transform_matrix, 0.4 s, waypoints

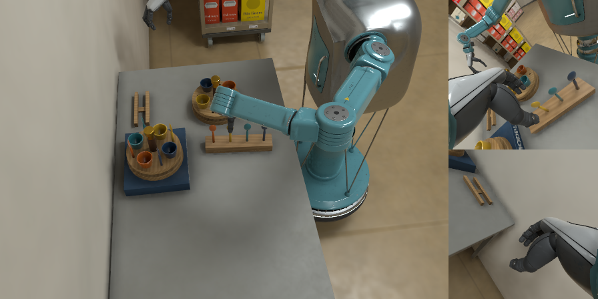R 673 -255 138, -1 0 -100, 95 32 -1, 44, tips 15 17 125, 21 76 126, 5 76 125. L 476 242 143, 0 0 -100, 8 100 0, 64, tips 15 -7 125, 21 -87 126, 4 -86 126. Base. Camera 576 1094 1170, -5 -58 -81, -99 12 -2
right matrix: -0.316 0.949 -0.005 0.673 0.949 0.316 -0.002 -0.255 0.000 -0.005 -1.000 0.138; gripper: 0.044; thumb: 0.015 0.017 0.125; index: 0.021 0.076 0.126; middle: 0.005 0.076 0.125
left matrix: -0.997 0.077 0.003 0.476 0.077 0.997 -0.004 0.242 -0.003 -0.004 -1.000 0.143; gripper: 0.064; thumb: 0.015 -0.007 0.125; index: 0.021 -0.087 0.126; middle: 0.004 -0.086 0.126
base: 0.000 0.000 0.000

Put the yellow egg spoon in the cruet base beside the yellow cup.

right matrix: -0.316 0.949 -0.006 0.673 0.949 0.316 -0.001 -0.255 0.000 -0.006 -1.000 0.137; gripper: 0.045; middle: 0.005 0.076 0.126
left matrix: -0.996 0.091 0.003 0.474 0.091 0.996 -0.004 0.242 -0.004 -0.003 -1.000 0.123; gripper: 0.041; thumb: 0.015 -0.020 0.125; index: 0.021 -0.076 0.126; middle: 0.004 -0.073 0.126
